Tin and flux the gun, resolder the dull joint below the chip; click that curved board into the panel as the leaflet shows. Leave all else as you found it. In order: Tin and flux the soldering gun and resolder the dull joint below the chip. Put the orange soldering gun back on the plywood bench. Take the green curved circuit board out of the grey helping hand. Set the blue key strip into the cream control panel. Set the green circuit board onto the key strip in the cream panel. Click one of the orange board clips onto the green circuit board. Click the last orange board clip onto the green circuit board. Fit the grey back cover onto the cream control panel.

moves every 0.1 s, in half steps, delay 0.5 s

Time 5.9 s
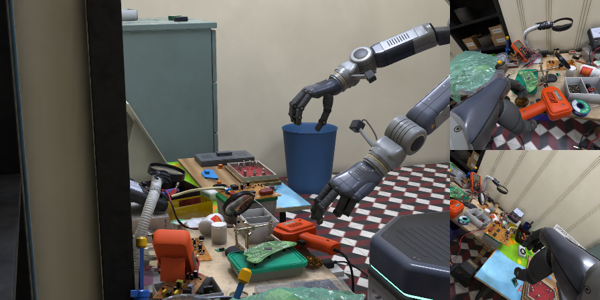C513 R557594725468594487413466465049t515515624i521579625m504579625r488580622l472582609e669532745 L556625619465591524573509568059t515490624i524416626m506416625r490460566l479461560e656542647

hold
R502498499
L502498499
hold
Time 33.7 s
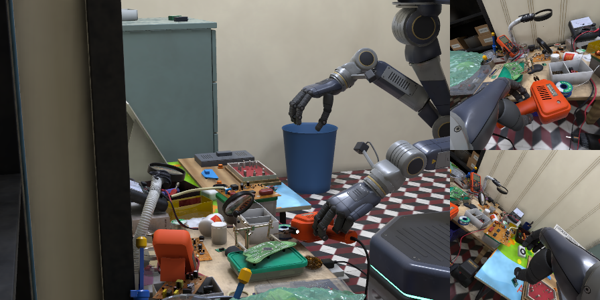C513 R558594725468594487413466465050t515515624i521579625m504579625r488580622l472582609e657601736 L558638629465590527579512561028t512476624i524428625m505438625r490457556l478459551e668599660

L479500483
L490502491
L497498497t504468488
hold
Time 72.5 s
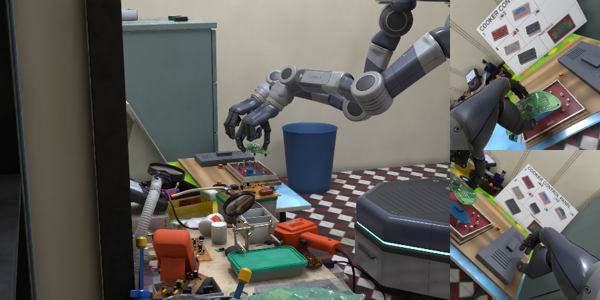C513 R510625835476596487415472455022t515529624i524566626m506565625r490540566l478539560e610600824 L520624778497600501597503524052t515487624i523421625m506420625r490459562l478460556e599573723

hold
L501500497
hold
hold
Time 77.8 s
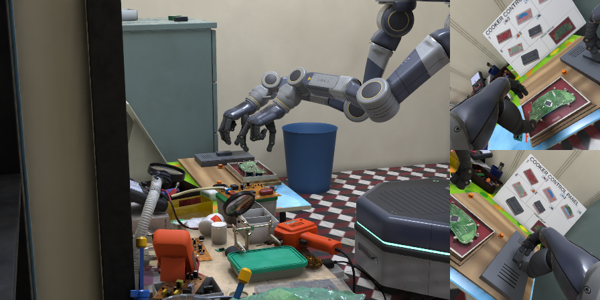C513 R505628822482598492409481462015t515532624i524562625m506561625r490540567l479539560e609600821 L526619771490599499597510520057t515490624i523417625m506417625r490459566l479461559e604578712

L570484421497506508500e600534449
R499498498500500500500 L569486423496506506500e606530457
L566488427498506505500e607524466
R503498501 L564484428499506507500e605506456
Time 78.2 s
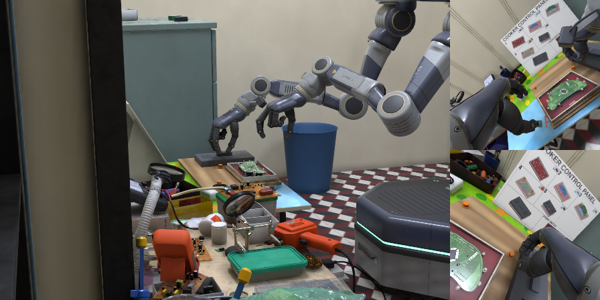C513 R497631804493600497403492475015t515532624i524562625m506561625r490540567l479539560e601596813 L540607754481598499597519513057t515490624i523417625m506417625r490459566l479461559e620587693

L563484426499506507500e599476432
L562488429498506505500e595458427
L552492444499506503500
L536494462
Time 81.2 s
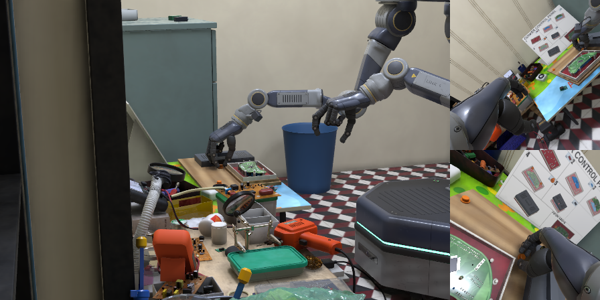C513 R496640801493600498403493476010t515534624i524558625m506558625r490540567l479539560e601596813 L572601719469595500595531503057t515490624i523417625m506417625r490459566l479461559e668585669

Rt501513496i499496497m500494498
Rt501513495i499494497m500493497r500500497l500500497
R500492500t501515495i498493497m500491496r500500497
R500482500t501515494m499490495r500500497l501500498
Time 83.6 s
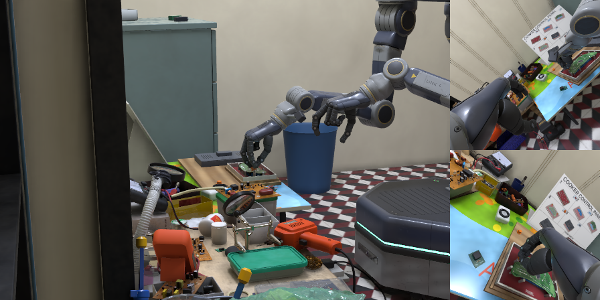C513 R522632764484599496404484477000t515543621i523548623m506559626r490543556l478542551e621603810 L572601719469595500595531503057t515490624i523417625m506417625r490459566l479461559e668585669

Rt501507498i499498500m499491496
Rt501509497i499497499m499489495
Rt502512495i498495498m499488494
hold
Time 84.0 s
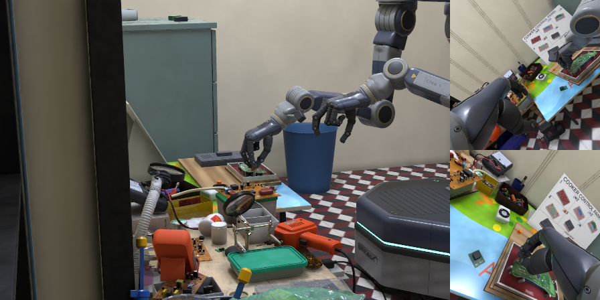C513 R522632764484599496404484477000t516542622i523549624m506559626r490543556l478542551e621603810 L572601719469595500595531503057t515490624i523417625m506417625r490459566l479461559e668585669

R501498502t502513495
R501492502i499494497
R498488501499500503500t502513494m500487493
R486486502499500507500t502513494
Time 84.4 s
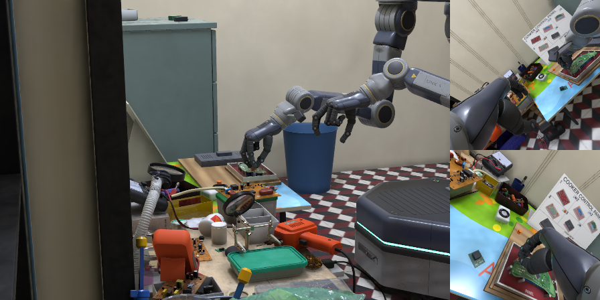C513 R522632764484599496404484477000t516543622i523549624m506559627r490543556l478542551e621603810 L572601719469595500595531503057t515490624i523417625m506417625r490459566l479461559e668585669

R470486507497500512500t502514494
R453492508495500518500i499495498
R445498509494500522500t503514494m498486493
R441500511495500524500t503516493i498493497m498485492
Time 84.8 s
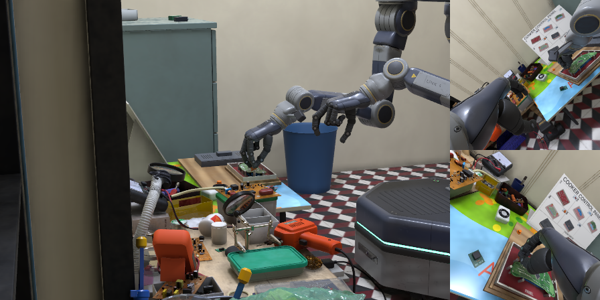C513 R522631764484599496404484477000t515544622i522549624m506559627r490543556l478542551e621603810 L572601719469595500595531503057t515490624i523417625m506417625r490459566l479461559e668585669

R440500509495500524500t504518491i498492496m499484491
R447506508494500522500
R459514507495500518500
R478522505496500511500t504516493i497491496m498489495
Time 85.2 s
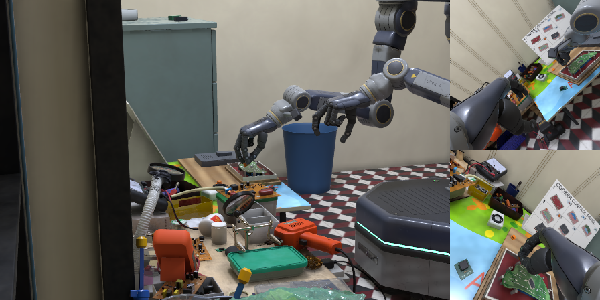C513 R514629765474596494406473477000t514544622i523549624m507560627r490543556l478542551e619602810 L572601719469595500595531503057t515490624i523417625m506417625r490459566l479461559e668585669

R493528503
R501528502t501495504i500501502m499497502r500497510l501498509
R502518499m500497501
R502508499t502497502m500499500
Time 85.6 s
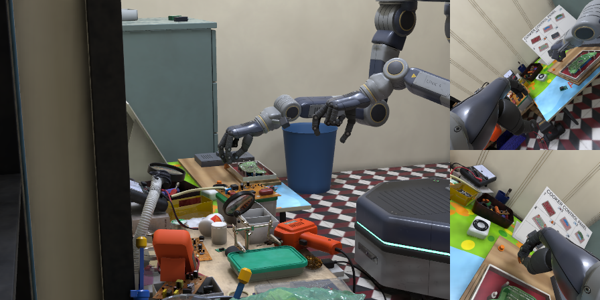C513 R501630766459591490412457478000t514547620i524549624m507554624r490543556l478542551e615601809 L572601719469595500595531503057t515490624i523417625m506417625r490459566l479461559e668585669

Rt502510496i498494497m500493496r500500501l500500501
Rt501505499i499497499m500496498r500500497l500500497
Rt501502500m500497499
Rr500500497
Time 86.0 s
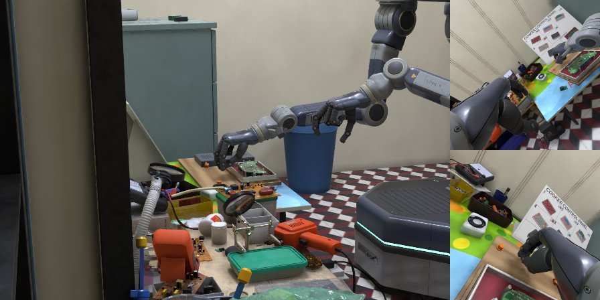C513 R499636767456589489413455479000t514544623i524550626m506553626r490541562l479540556e615601809 L572601719469595500595531503057t515490624i523417625m506417625r490459566l479461559e668585669

R499498498499500498500i500498499l500500498
R498494490501500493500t501498500i501505501m500502499r500500501l501500500
R494490481505500487500t501492500i501509500m500507499r500500502l500500502
R491484469506500478500t501488500i499508499m500510499l500500504
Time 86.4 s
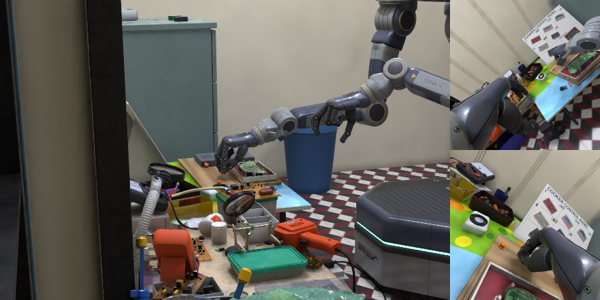C513 R499636766456589489413455479000t514543624i524550626m507552626r490540563l479539558e615601809 L572601719469595500595531503057t515490624i523417625m506417625r490459566l479461559e668585669

R488484459507500471500i499509499m500508500r500500502l500500502
R487490456508500468500r500500502l500500501
R488496457509500470500r500500502
R492498466505500476500
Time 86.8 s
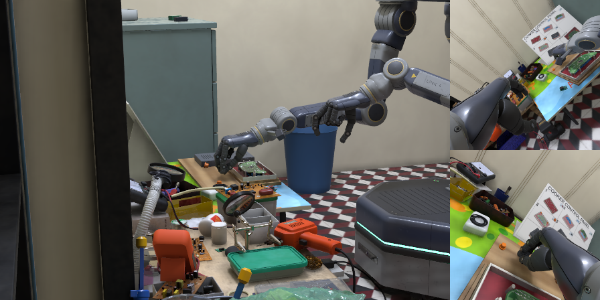C513 R498636765459591490412458479000t515542624i524553626m507554625r490540562l479539556e613600807 L572601719469595500595531503057t515490624i523417625m506417625r490459566l479461559e668585669

R495498478503500483500
R499498492
hold
hold
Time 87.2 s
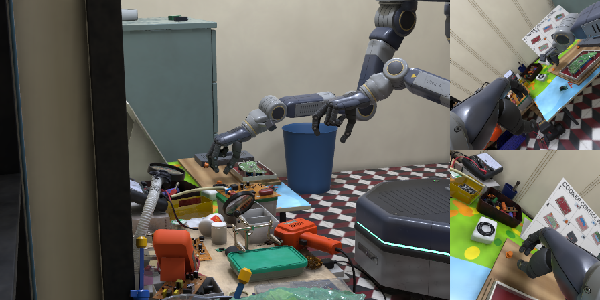C513 R497634757477597495406476477016t515531624i523562625m507562625r490540565l479539559e603594801 L572601719469595500595531503057t515490624i523417625m506417625r490459566l479461559e668585669

R500498500
R500502500
R500514500
R503524501
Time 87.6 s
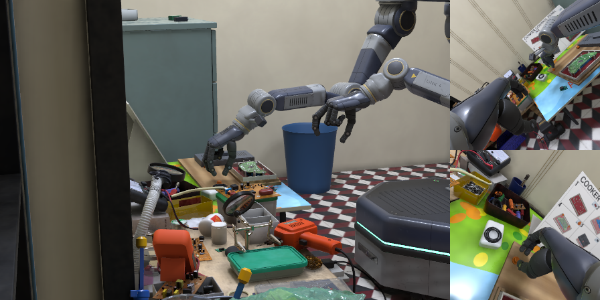C513 R496634752490599498403490477017t515531624i523563625m507563625r490540566l478539559e596588796 L572601719469595500595531503057t515490624i523417625m506417625r490459566l479461559e668585669

R503524501
R501520502
R500512500
R500506500
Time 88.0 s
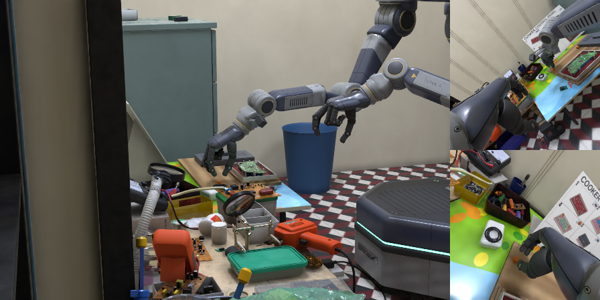C513 R496636752490599498403490477017t515531624i523563625m507563625r490540566l478539559e595588796 L572601719469595500595531503057t515490624i523417625m506417625r490459566l479461559e668585669

hold
hold
Rt500501500m500499500
Rt500504500i500496500m500496500
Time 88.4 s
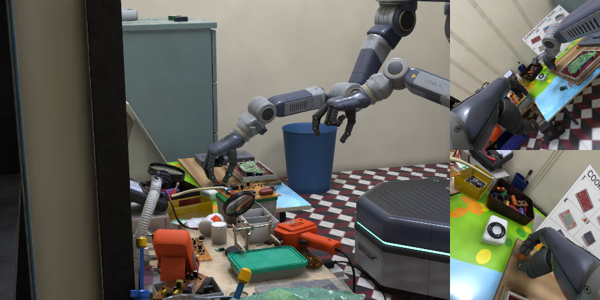C513 R496640752490599498403490477017t515531624i523563625m507563625r490540566l478539559e595588796 L572601719469595500595531503057t515490624i523417625m506417625r490459566l479461559e668585669

hold
Rt500504500i500496500m500495500
Rt500503500i500496500m500495500
Rt499499500i500496500m499500500
Ri500496500
Ri500495500
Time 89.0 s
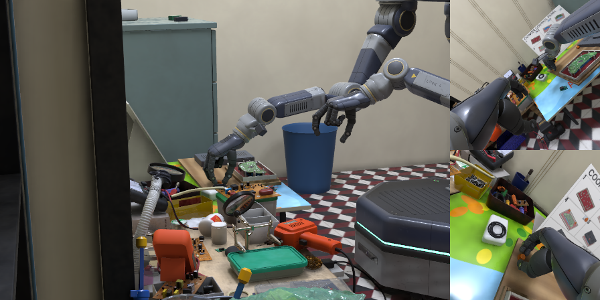C513 R496640752490599498403490477011t515534624i523560625m507560625r490540566l478539559e595588796 L572601719469595500595531503057t515490624i523417625m506417625r490459566l479461559e668585669

Rt500503499i500499499m500498499
Rt501512497i499497498m500494498r500500498l501500499
Rt502520493i498494496m500491496r500500497l501500497
Ri498492497m500491496r500500497
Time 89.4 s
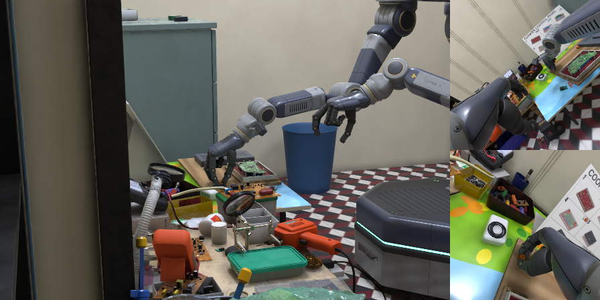C513 R496640752490599498403490477009t515533624i524557625m506558625r490540566l478539559e595588796 L572601719469595500595531503057t515490624i523417625m506417625r490459566l479461559e668585669

Rr500500497l500500497
R501494502r500500497
R501488502t501516494r500500497l500501498
R500488500r500500497l501501498
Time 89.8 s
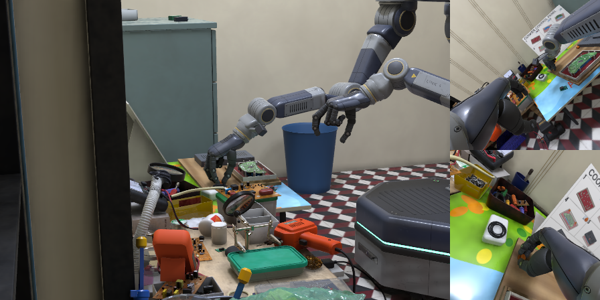C513 R496641752490599498403490477005t515536624i523555625m506558625r490540564l479539558e595588796 L572601719469595500595531503057t515490624i523417625m506417625r490459566l479461559e668585669

hold
Rr500501498l500501498
hold
hold
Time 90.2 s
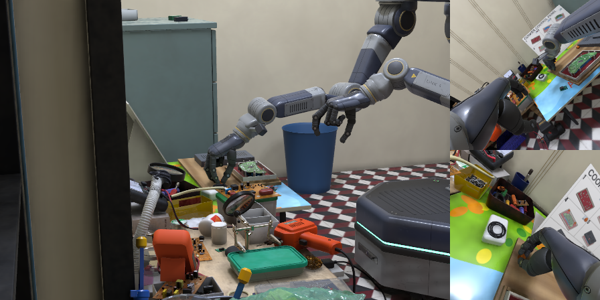C513 R496640752490599498403490477005t516537624i523555625m507558625r490540560l479540555e595588797 L572601719469595500595531503057t515490624i523417625m506417625r490459566l479461559e668585669

R503490501m499490495r499501499l500501499
R503476501
R511464504
R525458511498500501500r500501499l500500499
R554468524499500503500
R582486538500500504500t501519493i498491497m499489495r500502499
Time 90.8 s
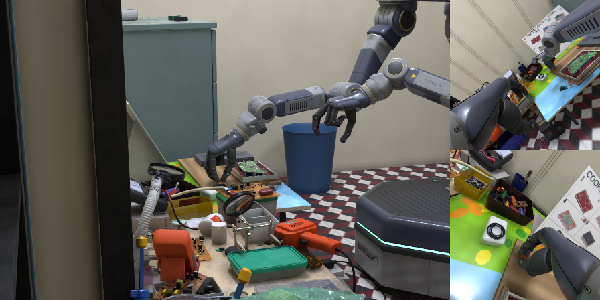C513 R496639752490599498403490477005t516537624i523555625m507558625r490541558l479541552e595588796 L572601719469595500595531503057t515490624i523417625m506417625r490459566l479461559e668585669

R597498542499500507500
R597502542499500507500
R571506532
R536510517
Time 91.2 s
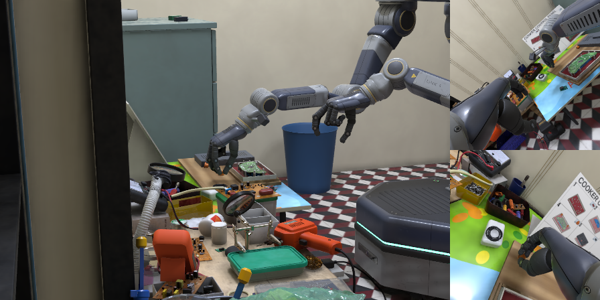C513 R500631754489599497403488477004t516537624i523554625m506557625r490542556l478542551e602593799 L572601719469595500595531503057t515490624i523417625m506417625r490459566l479461559e668585669

R511508506
R503504501
hold
hold
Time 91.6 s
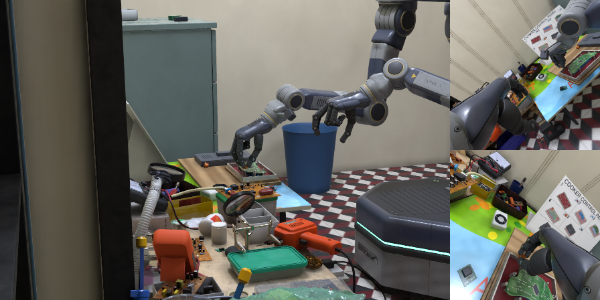C513 R517630762484599496404484477004t516537624i523554625m505557625r490543556l478542551e617601808 L572601719469595500595531503057t515490624i523417625m506417625r490459566l479461559e668585669

R502504499
R504508498
R504510498
R502510499
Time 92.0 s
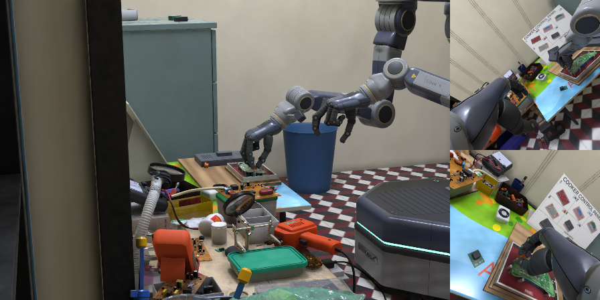C513 R522632764484599497404484477004t516537624i523554625m505557625r490543556l478542551e621603810 L572601719469595500595531503057t515490624i523417625m506417625r490459566l479461559e668585669

hold
R500500500498500501500
hold
Rt500518493i498491496
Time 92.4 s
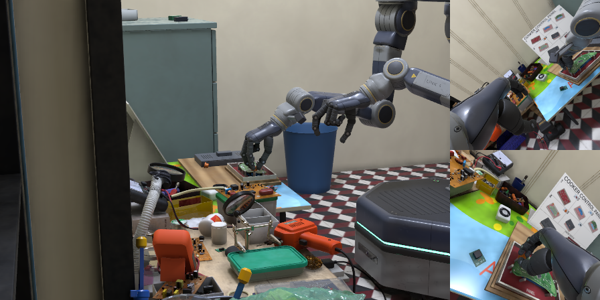C513 R522633764484599497404484477004t516537624i523554625m505557625r490543556l478542551e621603810 L572601719469595500595531503057t515490624i523417625m506417625r490459566l479461559e668585669

R503500501t500521491i498490495m501488494
R503508501t500523490i498489494m500487493
R503514501i498489495
R503520501
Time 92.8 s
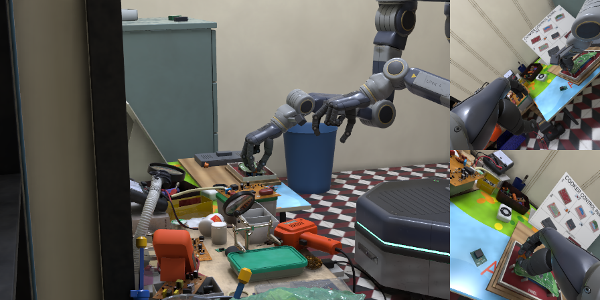C513 R522634763484599496404484477004t516537624i523554625m505557625r490543556l478542551e622603811 L572601719469595500595531503057t515490624i523417625m506417625r490459566l479461559e668585669

R503526503t501523490i498491497m501487494
R503526503
R503524503t503524489i498491496m501488495
R503512501
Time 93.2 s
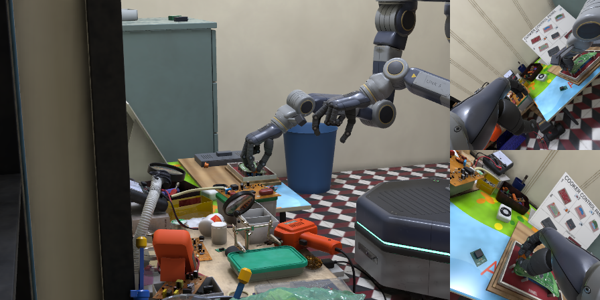C513 R522635763483599496404483477002t515538623i523553624m505557624r490543556l478542551e622603811 L572600719469595500595531503057t515490624i523417625m506417625r490459566l479461559e668585669

R503500501
R500494500
R500492500
R500490500
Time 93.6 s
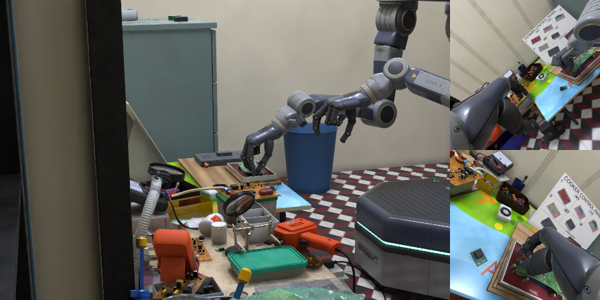C513 R522635763483598496404482477002t516538623i523553624m506557624r490543556l478542551e622603811 L572600719469595500595531503057t515490624i523417625m506417625r490459566l479461559e668585669

Rt502523490m499485493
hold
hold
R502500499
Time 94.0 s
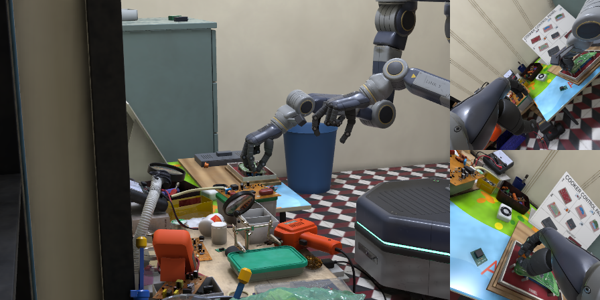C513 R522634763484599496404484477002t516538623i523553624m506558625r490543556l478542551e622603811 L571601719469595500595531503057t515490624i523417625m506417625r490459566l479461559e668585669

R502504499
hold
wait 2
Rt501512496i499495498m500492497
Rt500499500i500499500m500499500
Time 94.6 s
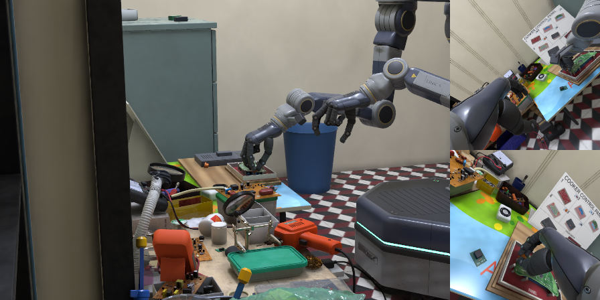C513 R522634763484599496404483477002t516538623i523553624m506558625r490543556l478542551e622603811 L572600719469595500595531503057t515490624i523417625m506417625r490459566l479461559e668585669

Rt500499500i500502500m500501500
Rt500498500i500503500m500503500
Rt500498500i500503500m500504500
hold
hold
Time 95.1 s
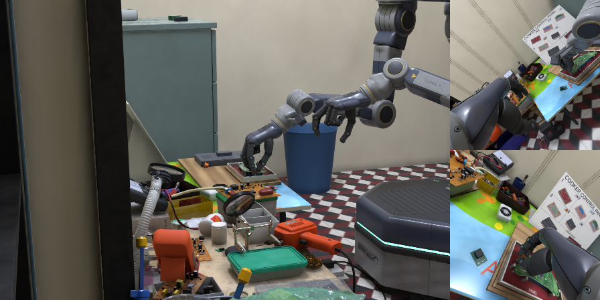C513 R522634763484599496404483477003t516537623i523553624m506558625r490543556l478542551e622603811 L572601719469595500595531503057t515490624i523417625m506417625r490459566l479461559e668585669

Rt500498500i500504500m500500499r500498503l500498504
R501490502r500499503l500499503
R501474502t499498501i500504501r500498506l501498506
R500462500r500499504l501500503
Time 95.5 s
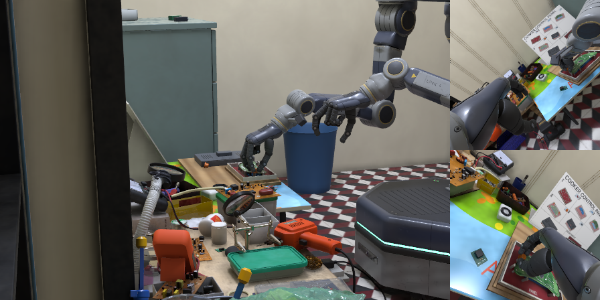C513 R523634763484599496404484477010t516534624i524557625m506562626r490543556l478542551e622603811 L572601719469595500595531503057t515490624i523417625m506417625r490459566l479461559e668585669

R500458500i500501500r500500502l500500503
R501466502r500500502l500500502
hold
Rr500500502
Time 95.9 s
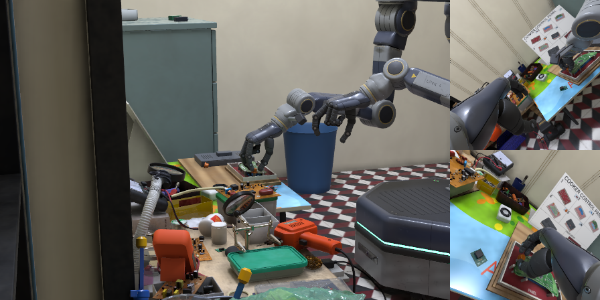C513 R523632763484599496404484477015t516532624i524561625m506563625r490542560l478540555e622603811 L572601719469595500595531503057t515490624i523417625m506417625r490459566l479461559e668585669

Rr500500502l501500501
R500498500
Rt500498500i500503501m500499500
Rt500490502i500513503m499493496
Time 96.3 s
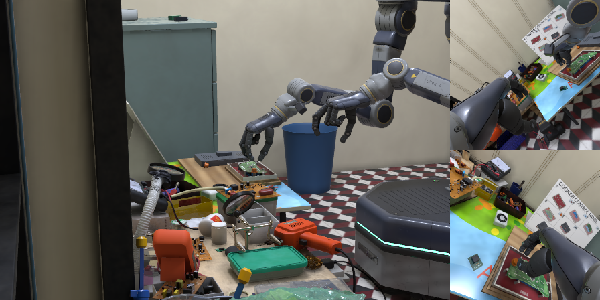C513 R523626763484599496404483477016t515532625i524562625m506563625r490541563l478540558e620603810 L572601719469595500595531503057t515490624i523417625m506417625r490459566l479461559e668585669

Rt500475502i497528502m499482477
Rt500464499i493535498m500483461r500499501l500499500
Rt500468497i493528496m501490462
Ri495515496m501499475
hold
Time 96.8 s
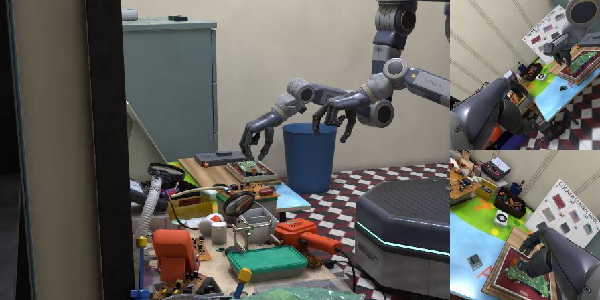C513 R522626763484599496404484477020t515528625i524567627m506560624r490541565l479540559e620603810 L572601719469595500595531503057t515490624i523417625m506417625r490459566l479461559e668585669

hold
hold
Rt500502501i499500500
R496500506t500513501i499492500
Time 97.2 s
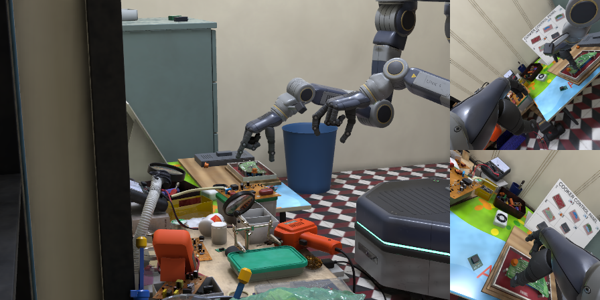C513 R522626763484599496404484477068t515490624i516605624m506543579r490540566l479539559e620603810 L572601719469595500595531503057t515490624i523417625m506417625r490459566l479461559e668585669

R490500511t500515501i499489500
R483498521t500512500i500490500
R475498528501500502500t500510500i500490500
R471500533t500512500i500489500
R469500533t500512500i500490500
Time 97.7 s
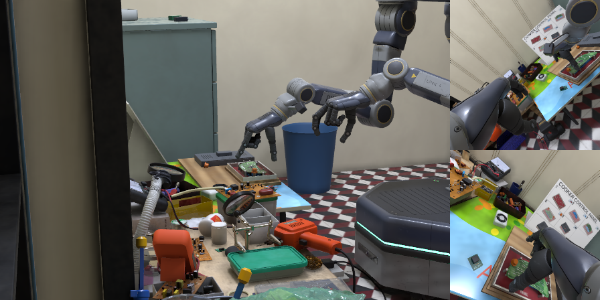C513 R522626763484599496404484477067t515490624i515600625m506543575r490540566l479539559e620603810 L572601719469595500595531503057t515490624i523417625m506417625r490459566l479461559e668585669

R469498533498500501500t500510500i500489500
R470498535t500509500i500488500
R468498536499500503500t500509500i500494500
R468500536t500508500i500494500
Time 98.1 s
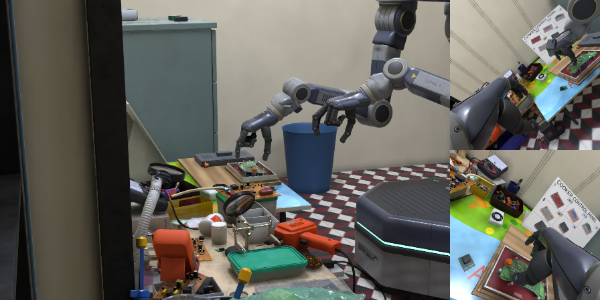C513 R518626768483599497404483477042t515507625i515585626m506543575r490540566l479539559e618602810 L572601719469595500595531503057t515490624i523417625m506417625r490459566l479461559e668585669

R470500535t501508498i502487497m500500499r500500499
R469498533t500502500i500496500m500501500r500501500
R467498534499500503500t501509498i501490498m500500499r500500499
R468498536t502519494i503483494m500500497r500500497l500501498
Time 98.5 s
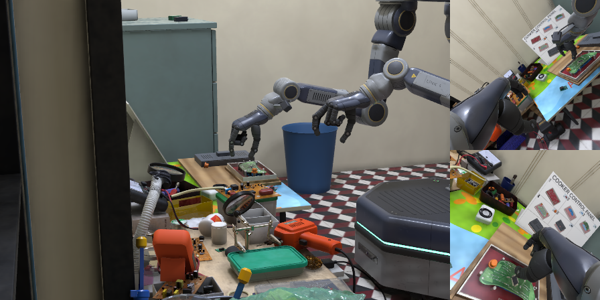C513 R512626775483599496404483477024t515519625i515573626m506543574r490540566l479539559e615601810 L572601719469595500595531503057t515490624i523417625m506417625r490459566l479461559e668585669

R470500535t499498501i499504501m500500501r500500501l500500501
R470498535501500502500i498512503r500500501
R470498535t499489503m500500502r500500502
R469498533499500503500
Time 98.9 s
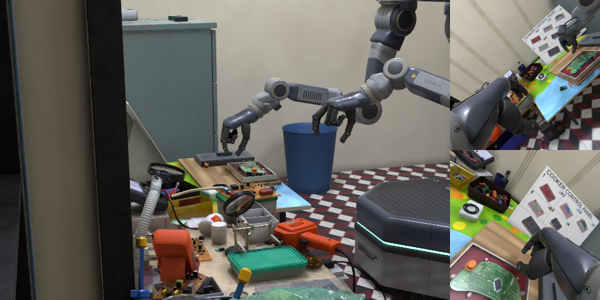C513 R503626783482598496404482477010t515528624i516563625m506544574r490540566l479539559e609599810 L572601719469595500595531503057t515490624i523417625m506417625r490459566l479461559e668585669

R470500535
R468500536
R469500533
R473500532
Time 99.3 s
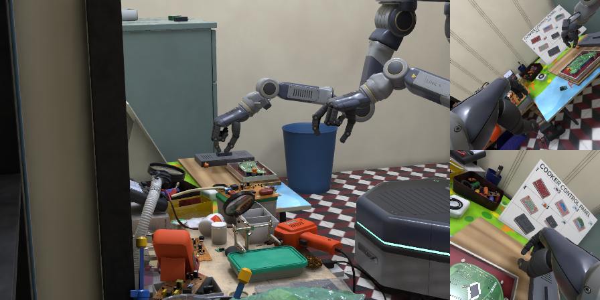C513 R497626790481598496405481477006t515532624i516562625m506543574r490540566l478539559e606598811 L572601719469595500595531503057t515490624i523417625m506417625r490459566l479461559e668585669

R480504524
R487512515501500502500
R494516507
R499518503
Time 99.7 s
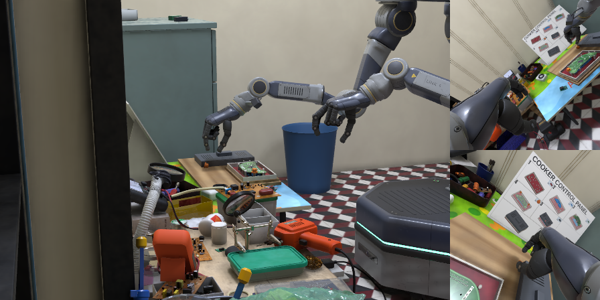C513 R489626798481598495405480477012t515528624i515566626m506544575r490540566l478539560e598594813 L572601719469595500595531503057t515490624i523417625m506417625r490459566l479461559e668585669

R500518500
R500516500
R502512499
R503508501
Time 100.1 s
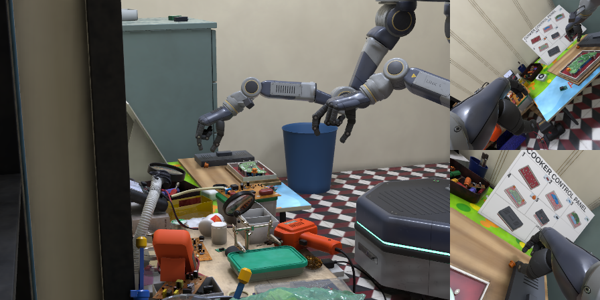C513 R484628803480598495405480477012t515528624i515566626m506544575r490540566l478539560e596593814 L572601719469595500595531503057t515490624i523417625m506417625r490459566l479461559e668585669

hold
R500500500
hold
hold
